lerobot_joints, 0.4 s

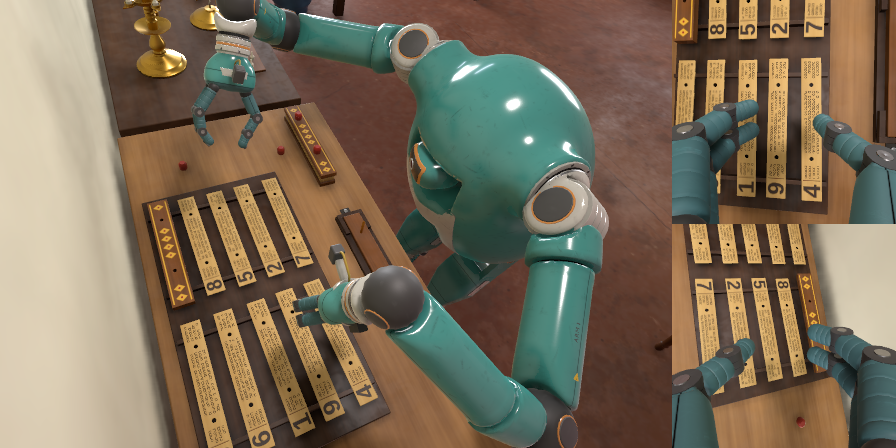R joints 79 66 -18 110 -88 89 -120, 532 -163 239, 32 50 -80, 95 -13 30, 47, tips 0 -35 145, 12 29 146, -12 29 146. L joints 67 62 -12 115 -86 99 -125, 472 183 155, 10 -45 -89, -99 3 -12, 49, tips 0 35 146, 12 -31 147, -12 -31 147. Torso joints 399. Base. Camera 644 445 793, -33 -51 -80, -91 41 11
{"right_j1.pos": 79.2, "right_j2.pos": 65.9, "right_j3.pos": -17.5, "right_j4.pos": 110.1, "right_j5.pos": -88.1, "right_j6.pos": 89.3, "right_j7.pos": -119.7, "right_grip.pos": 38, "right_thumb_x.pos": 0.0, "right_thumb_y.pos": -35.3, "right_thumb_z.pos": 145.5, "right_index_x.pos": 11.5, "right_index_y.pos": 29.1, "right_index_z.pos": 146.4, "right_middle_x.pos": -11.5, "right_middle_y.pos": 29.1, "right_middle_z.pos": 146.4, "left_j1.pos": 66.6, "left_j2.pos": 62.4, "left_j3.pos": -12.3, "left_j4.pos": 114.8, "left_j5.pos": -86.0, "left_j6.pos": 98.6, "left_j7.pos": -125.0, "left_grip.pos": 39, "left_thumb_x.pos": 0.0, "left_thumb_y.pos": 35.4, "left_thumb_z.pos": 146.1, "left_index_x.pos": 11.5, "left_index_y.pos": -30.7, "left_index_z.pos": 147.0, "left_middle_x.pos": -11.5, "left_middle_y.pos": -30.7, "left_middle_z.pos": 147.0, "t1.pos": 399.5, "forward.pos": 0.0, "left.pos": 0.0, "turn_left.pos": 0.0}

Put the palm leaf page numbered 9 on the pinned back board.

{"right_j1.pos": 80.5, "right_j2.pos": 57.5, "right_j3.pos": -28.1, "right_j4.pos": 101.6, "right_j5.pos": -99.0, "right_j6.pos": 86.5, "right_j7.pos": -123.8, "right_grip.pos": 31, "right_thumb_x.pos": 0.0, "right_thumb_y.pos": -30.1, "right_thumb_z.pos": 145.3, "right_index_x.pos": 11.5, "right_index_y.pos": 28.8, "right_index_z.pos": 146.6, "right_middle_x.pos": -11.5, "right_middle_y.pos": 28.8, "right_middle_z.pos": 146.6, "left_j1.pos": 79.8, "left_j2.pos": 60.9, "left_j3.pos": -35.0, "left_j4.pos": 108.8, "left_j5.pos": -92.7, "left_j6.pos": 99.7, "left_j7.pos": -120.2, "left_grip.pos": 32, "left_thumb_x.pos": 0.0, "left_thumb_y.pos": 30.4, "left_thumb_z.pos": 145.2, "left_index_x.pos": 11.5, "left_index_y.pos": -29.2, "left_index_z.pos": 146.2, "left_middle_x.pos": -11.5, "left_middle_y.pos": -29.2, "left_middle_z.pos": 146.2, "t1.pos": 398.8, "forward.pos": -0.1, "left.pos": 0.2, "turn_left.pos": 0.0}
